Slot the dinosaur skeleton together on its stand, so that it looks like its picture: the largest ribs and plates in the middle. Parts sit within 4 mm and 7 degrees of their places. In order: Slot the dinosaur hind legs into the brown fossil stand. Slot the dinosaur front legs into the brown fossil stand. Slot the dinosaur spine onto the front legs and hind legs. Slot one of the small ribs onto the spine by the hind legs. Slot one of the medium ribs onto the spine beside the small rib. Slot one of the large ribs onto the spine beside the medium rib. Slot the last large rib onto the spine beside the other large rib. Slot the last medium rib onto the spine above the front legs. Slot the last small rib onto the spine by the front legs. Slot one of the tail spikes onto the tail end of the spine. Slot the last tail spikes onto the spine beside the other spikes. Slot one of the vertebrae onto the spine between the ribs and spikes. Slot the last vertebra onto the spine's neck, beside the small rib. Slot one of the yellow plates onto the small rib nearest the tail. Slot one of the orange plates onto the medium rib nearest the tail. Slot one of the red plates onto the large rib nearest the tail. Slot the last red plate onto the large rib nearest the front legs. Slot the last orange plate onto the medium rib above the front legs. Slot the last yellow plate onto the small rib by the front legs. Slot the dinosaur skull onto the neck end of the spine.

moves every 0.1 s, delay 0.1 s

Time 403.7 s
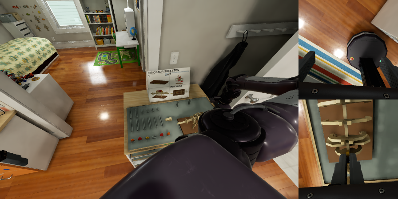C548 R620654354499600500482500598004e612542293 L390595255500600500576500564110e392514182 E460548

hold
hold
hold
hold
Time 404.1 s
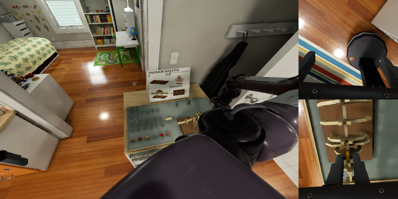C548 R620654354499600500482500598015e612542293 L390595255500600500576500564110e392514182 E460548

R500494498
R500486498
R497479497500500500505
R492476496
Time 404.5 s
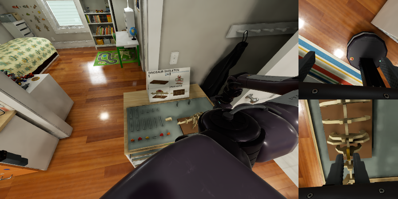C548 R619651354499600500482500598015e612541291 L390595255500600500576500564110e392514181 E460548

R482480493
R469490489
R460500486e503502490
R456508485e502506496
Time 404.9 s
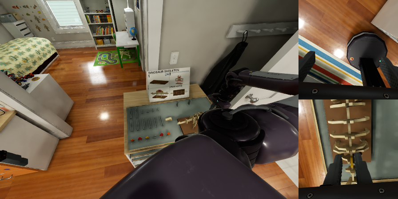C548 R607645350500600500482500598020e614538285 L389595255500600500576500564110e392514182 E460548

R454513484e501506501
R453515483e500506505
R453515484
R454516484
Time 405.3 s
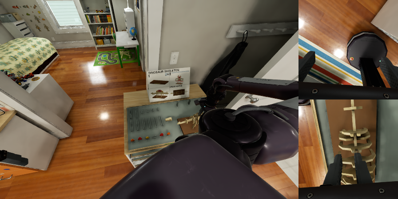C548 R587651343500600500482500598020e614540287 L390595255500600500576500564110e392514182 E460548

R454515484
R454515483
R454515484
R454515484e491515527
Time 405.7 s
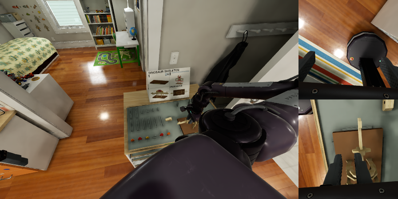C548 R569657337500600500482500598020e612543294 L390595255500600500576500564110e392514182 E460548

R454515484
R454515484
R457518484
R462522486
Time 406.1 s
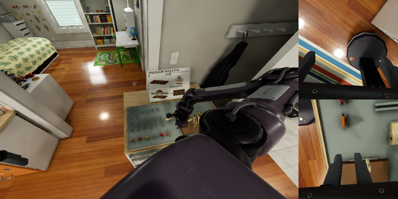C548 R549665331500600500482500598020e606549308 L390595255500600500576500564110e392514182 E460548

R472523490
R486520495
R496514497
hold
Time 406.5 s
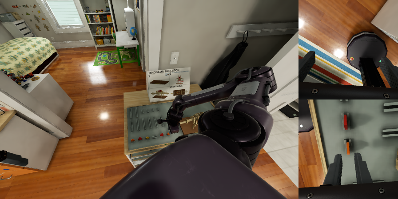C548 R539674327500600500482500598020e597556320 L390595255500600500576500564110e393514181 E460548

hold
hold
hold
R500506500501500499500
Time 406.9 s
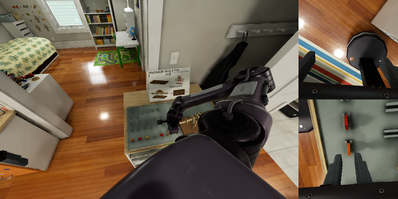C548 R539675327499600500482500598020e596557321 L390595255500600500576500564110e393514182 E460548

R500512501
R500514500
R500513499
R501512499
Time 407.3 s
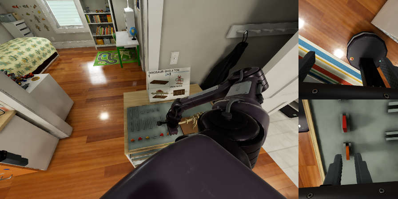C548 R538681327500600500482500598020e593559323 L390595255500600500576500564110e393514181 E460548

R501510499
R500506499
hold
hold
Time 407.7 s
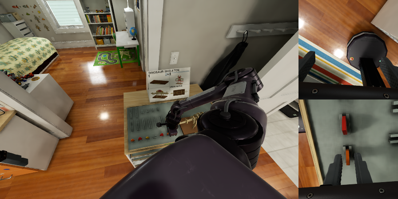C548 R539684327500600500482500598020e591560325 L390595255500600500576500564110e393514181 E460548

R500499499500500500480
hold
hold
hold
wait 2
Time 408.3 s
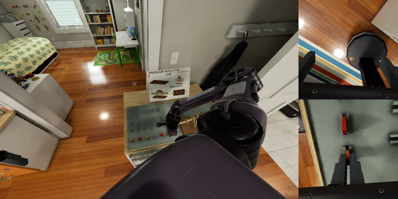C548 R538684328500600500482500598004e591560325 L390595255500600500576500564110e393514181 E460548

R501498499
R501491499
R501481499
R505470501
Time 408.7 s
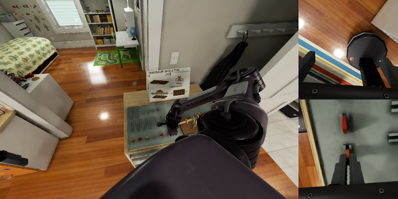C548 R539681327500600500482500598004e592560324 L390595255500600500576500564110e393514181 E460548

R510462502
R519459505
R528460508e527482464
R535465510e526486460
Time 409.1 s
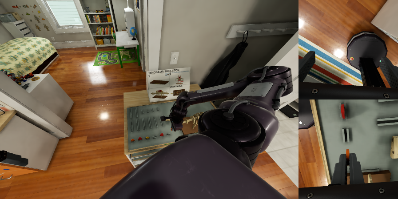C548 R545665330500600501482499598004e601552315 L390595255500600500576500564110e393514181 E460548

R539471511
R543476513
R545480514500500500500
R546483515
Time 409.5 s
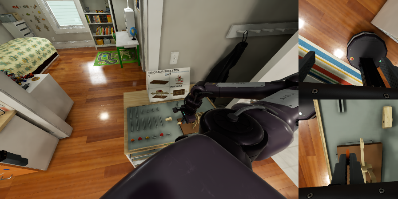C548 R565652337500600500482500598004e612545294 L390595255500600500576500564110e392514182 E460548

R546485515e507493476
R546486514e504495482
R547486514e502494487
R548486514e501495491
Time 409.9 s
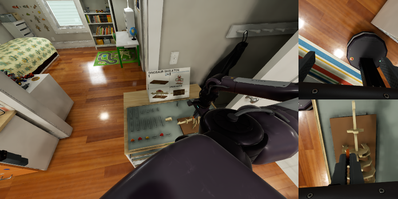C548 R582646343500600500482500598004e614542286 L390595255500600500576500564110e392514182 E460548

R546487515e500496496
R546488514e499496500
R544490513e499497503
R535498511
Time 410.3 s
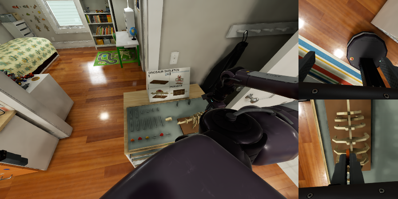C548 R605641350500600500482500598004e614539283 L390595255500600500576500564110e392514182 E460548

R525507508
R514514503
R505515500
R500509499
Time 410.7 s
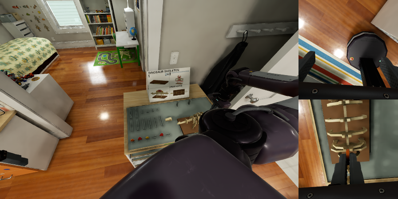C548 R613646353500600500482500598004e613541287 L390595255500600500576500564110e392514182 E460548

R499502498500500500500
hold
hold
R500500499
R500501499
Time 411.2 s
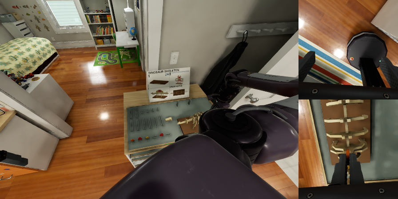C548 R612647353500600500482500598004e614541288 L390595255500600500576500564110e392514182 E460548

R500502499
R500502499
R499503499
R500503499
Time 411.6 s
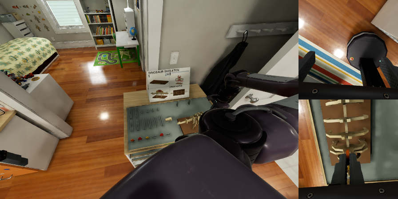C548 R612648353500600500482500598004e613541288 L390595255500600500576500564110e392514182 E460548

R500504498
R500505498
R500506499
R500506499
